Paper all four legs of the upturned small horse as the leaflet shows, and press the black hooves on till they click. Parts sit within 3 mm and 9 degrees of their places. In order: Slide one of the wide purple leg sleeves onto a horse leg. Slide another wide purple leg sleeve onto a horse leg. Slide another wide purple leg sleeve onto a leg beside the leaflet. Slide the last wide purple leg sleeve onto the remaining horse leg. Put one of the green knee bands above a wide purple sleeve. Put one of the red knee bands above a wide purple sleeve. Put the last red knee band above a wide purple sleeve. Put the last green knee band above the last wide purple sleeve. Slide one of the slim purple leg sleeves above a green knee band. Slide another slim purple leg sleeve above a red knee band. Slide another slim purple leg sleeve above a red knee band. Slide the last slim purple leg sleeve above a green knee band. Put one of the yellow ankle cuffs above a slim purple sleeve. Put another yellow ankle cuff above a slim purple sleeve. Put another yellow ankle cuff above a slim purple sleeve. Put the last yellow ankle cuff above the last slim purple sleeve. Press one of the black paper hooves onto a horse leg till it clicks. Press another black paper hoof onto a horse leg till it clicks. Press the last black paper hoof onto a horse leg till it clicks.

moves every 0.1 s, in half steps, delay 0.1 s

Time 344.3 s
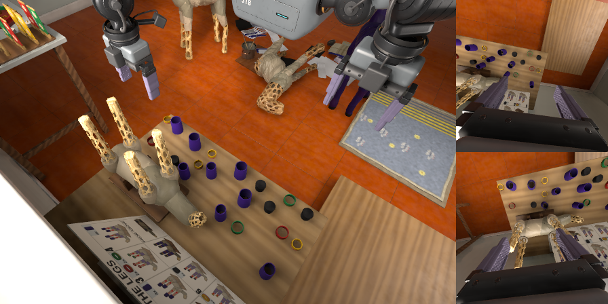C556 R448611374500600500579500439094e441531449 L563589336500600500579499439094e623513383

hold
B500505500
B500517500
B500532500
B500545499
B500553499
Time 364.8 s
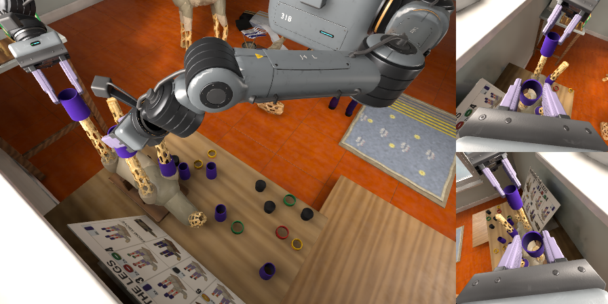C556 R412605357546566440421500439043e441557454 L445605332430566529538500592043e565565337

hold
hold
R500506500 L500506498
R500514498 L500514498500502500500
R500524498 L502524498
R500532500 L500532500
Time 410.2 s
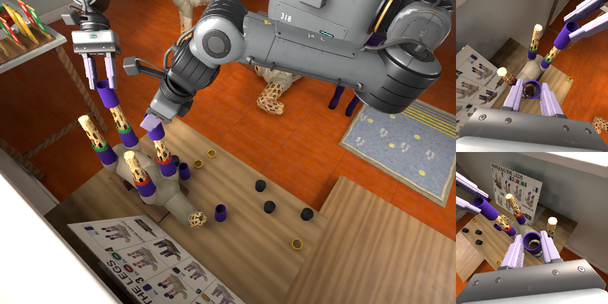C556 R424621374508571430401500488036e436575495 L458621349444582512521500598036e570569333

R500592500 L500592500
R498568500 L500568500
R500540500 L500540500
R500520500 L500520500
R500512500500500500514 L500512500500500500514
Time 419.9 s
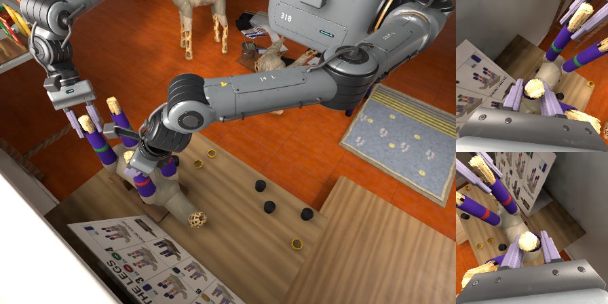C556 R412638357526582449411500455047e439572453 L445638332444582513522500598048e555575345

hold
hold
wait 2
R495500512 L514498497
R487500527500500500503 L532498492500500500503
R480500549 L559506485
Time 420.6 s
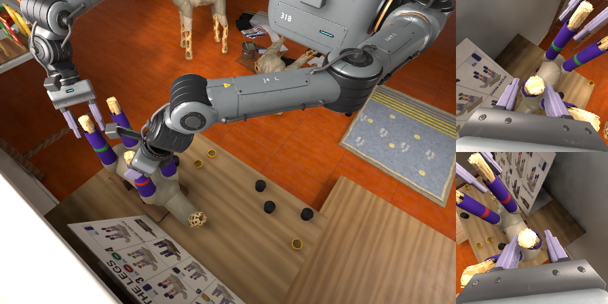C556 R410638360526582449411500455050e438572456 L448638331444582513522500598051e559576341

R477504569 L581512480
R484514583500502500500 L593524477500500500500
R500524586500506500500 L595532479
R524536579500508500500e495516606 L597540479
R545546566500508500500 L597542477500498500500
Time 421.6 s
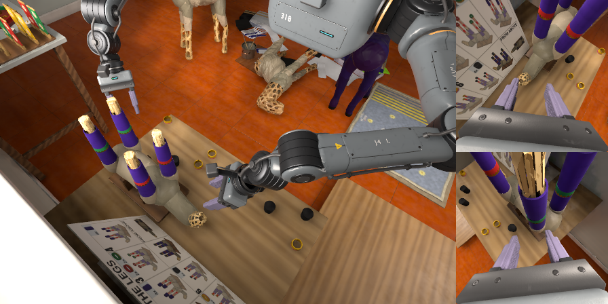C556 R428657389518582446405499468053e437581497 L499657319444582511519500598054e611588319

R580548498500514500500 L593546475
R580548492500514500500 L591546475500498500500
R579548488498514498500 L591548475500498500500
R579546482498514498500 L593550475
R579546478500512500500e496524464 L593548475500498500500
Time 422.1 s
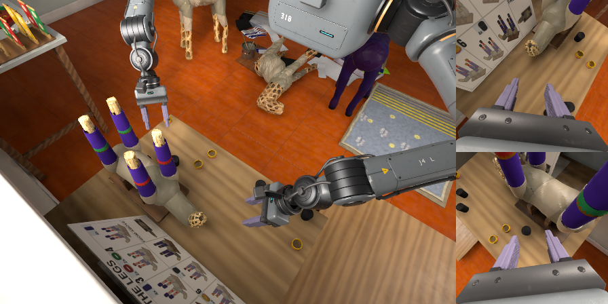C556 R450670387511582443402500481053e437587497 L524670312444582509517500599054e633592321

R577548472500512500500e494522454 L591548475500496500500
R574548468500512500500 L591550475
R570550466500512500500 L589554475500498500500
R568554464500510500500 L587554476
R558554467500508500500 L579554478500498500500
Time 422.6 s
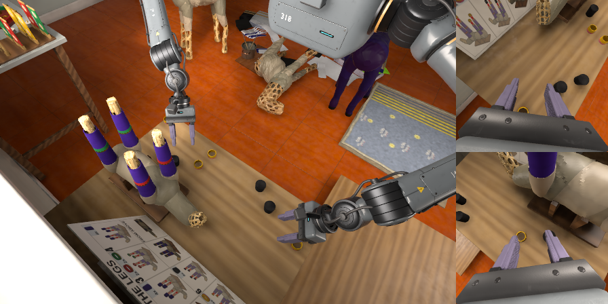C556 R470684379504582443400500492053e437596481 L549684306443582508514501599054e651594327

R549552471500506500500 L567550481
R533540482500504500500 L545538488
R518524491 L526524493
R506510496498502502500 L510512497500498500500
L502506500
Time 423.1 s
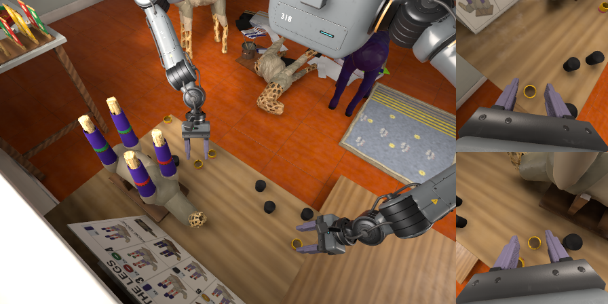C556 R479693374502582442400499496053e439604473 L560693303443582507513500599054e655595329

R502500500500500500500
R500500500
R498502500 L500502500
R498520500 L500518502
R498540502502500498500 L500538502502502500500
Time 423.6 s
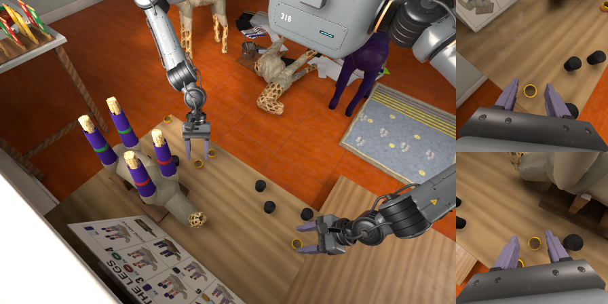C556 R478695374502582442400499496053e440605473 L560695303443582507513500599054e655596329

R500550502 L500550502
R498550500 L498552500500500502500
R500538500 L500538500
R500522502 L502522500
R500508500 L500510500
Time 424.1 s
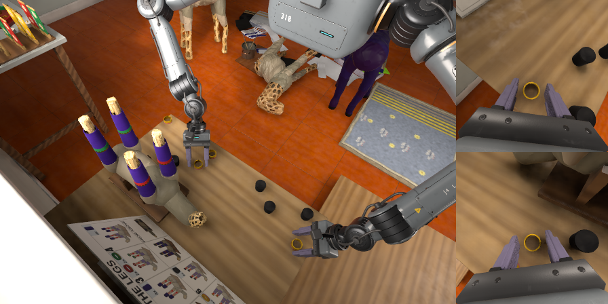C556 R478706374503582443400500496053e442610471 L561706303443582508514500599054e651602329

hold
hold
R500500500500498500478 L500498500500500500478
hold
hold
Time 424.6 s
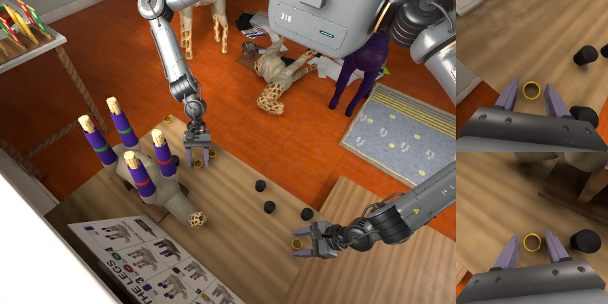C556 R478706374503582443400501495049e442610471 L560706303443582508514500599054e650602329

hold
R500500500
hold
hold
hold
R498490500 L490490505
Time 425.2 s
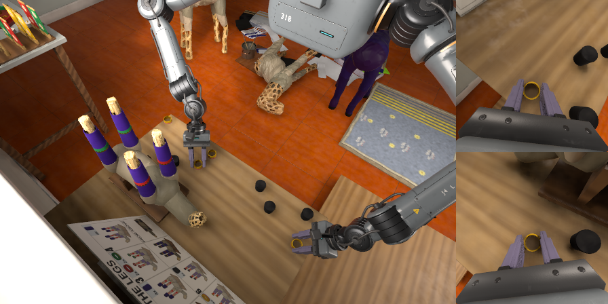C556 R478706374503582443400500495034e442610471 L560706303443582508514500599034e650602329

R494476500 L478478509
R486454501 L461458518
R482436501e485460515 L445440525e489478489
R478426501500500502500e483454517 L433430529
R476424501e485456519 L428430532500502498500
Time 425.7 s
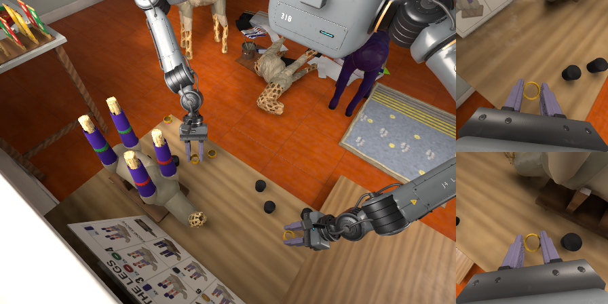C556 R474691374502582443400499495034e439602474 L547692309443582508514500599034e648598327

R476424503 L428430534
R474422501500498500500 L428428534500502500500
R472422501 L428428532
R472424501500498500500 L428428532500502500500
R472424501 L426426532
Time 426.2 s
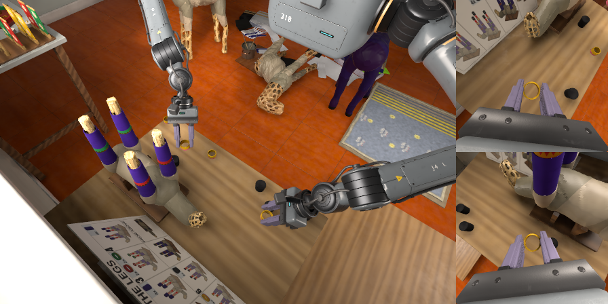C556 R467671375503582442400499494034e436591481 L529674317443582509515500599034e638594322

R472424501502496498500 L428428532500504500500
R472424501 L428428532
R472424501500498500500 L428428532e435470487
R470424502500498500500 L430426532500502500500
R470426502 L430428532502504498500
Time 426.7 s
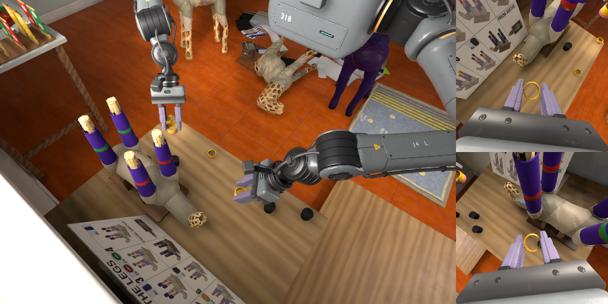C556 R460650376505582443400500492034e435582486 L508653326443582510517500598034e621587319

R466426502500498500500e499464514 L430428534
R464426502 L428426534500502500500
R460428502500498500500 L428428534
R456432500500498500500 L428430534500502500500
R452436498500496500500 L426432534
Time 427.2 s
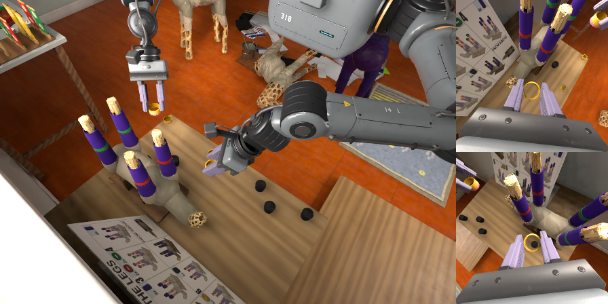C556 R448628376506582443401500490034e436574489 L486632336444582512520500598034e601578320

R446440497 L422434536498502500500
R438450497 L418440538
R432460493 L418450540500502500500
R431476491500498500500 L418464538
R435488491 L424476534500502500500
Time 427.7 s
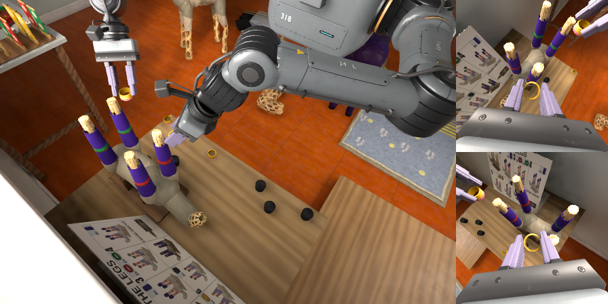C556 R432618374507582443401500488034e436570487 L466619345444582512521500598034e577569328

R454496494 L445490525
R472500495500500502500 L467496516
R488502499 L486500507
hold
hold
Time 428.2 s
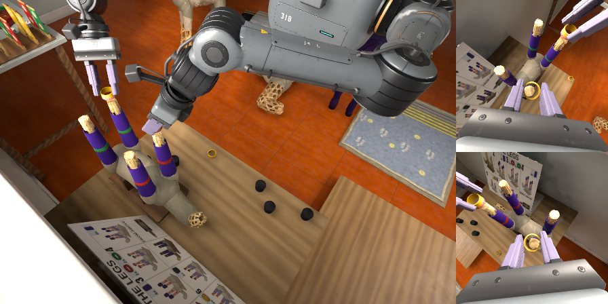C556 R425618374507582443401500487034e435569485 L457617349444582513522500598034e569567334

hold
R500506500 L500506500
R498514500 L502514498
R498524500 L502524500
R500532500 L500532500
R500540500 L500540500
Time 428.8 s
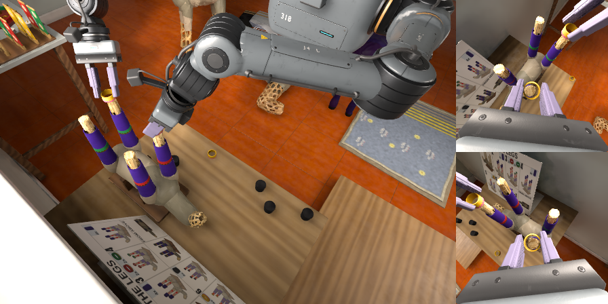C556 R424622373507582443401500487034e435571485 L458622349444582513522500598034e569570333

R500544500 L500544500
R500540500e498508506 L500540500
R500532500 L500530500
R500520500 L500520500
R500514500500500500514 L500512500500500500513
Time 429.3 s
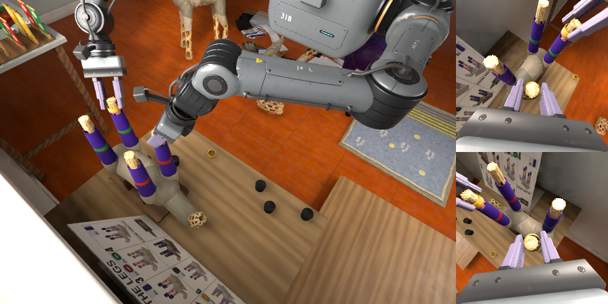C556 R424631374507582443401500487034e435574486 L458631349445582513522500598035e570575333

R500506500 L500506498
hold
hold
hold
hold
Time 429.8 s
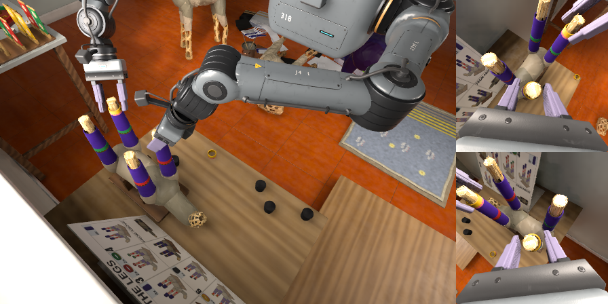C556 R424633374507582443401500487048e435574486 L458632349444582513522500598048e570575333

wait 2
R499500514500500500505 L514500499500500500505
R498502532 L532502496
R503516558 L554520503
R508534576 L571540514
R514554583500496498500 L572558528500496500500
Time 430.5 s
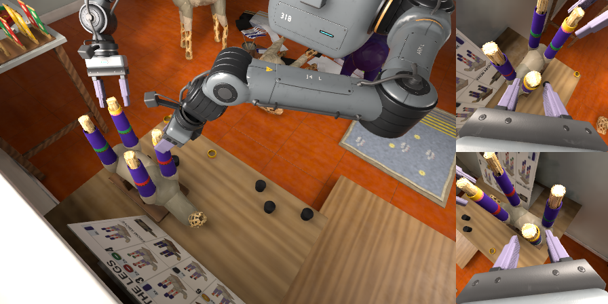C556 R424635383507582443401499487053e437576497 L466635349444582512522500598053e579579327

R522568579500492498500 L562572541500492500500
R526576575502490500500 L549578550500490500500
R528578571500490500500 L541580556500490500500
R530582569500488500500 L535582558500488500500
R529582567500486500500 L531582560500488500500
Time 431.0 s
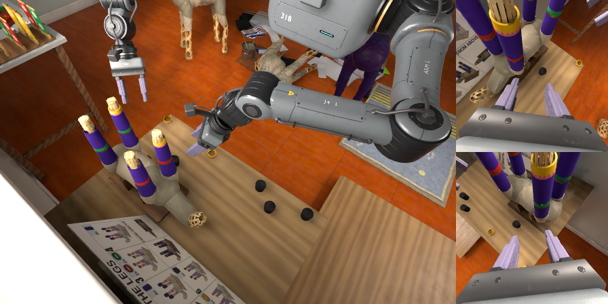C556 R432657405512582444402500478053e443580514 L482658363443582507512500599053e587593325

R529584563500486500500 L525582563500488500500e491548514
R529584561500486500500 L519582563500486500500
R529586559500486500500 L517584561500486500500
R527586557500488500500 L515582561500488502500
R525584551500490500500 L513580553500490502500
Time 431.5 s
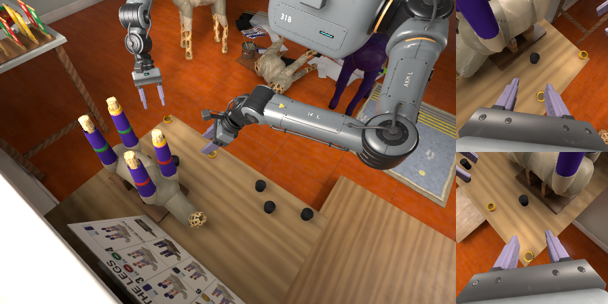C556 R440680422519582446406500466053e446583521 L487681380443582500500500600053e583608331

R522574543500494500500 L510572546500494500500
R515554527500496500500 L508552532500496500500
R507532516 L505532516
R504514506 L502514506
R502504502
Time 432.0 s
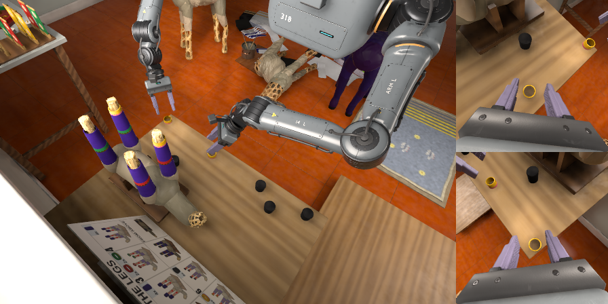C556 R443693429521582447407500462053e446586520 L489693388443582498496500600053e582616336

L500500500
hold
R498504500 L500504500
R496520500500498500500 L500520498500498500500
R494540502e487510475 L500538498
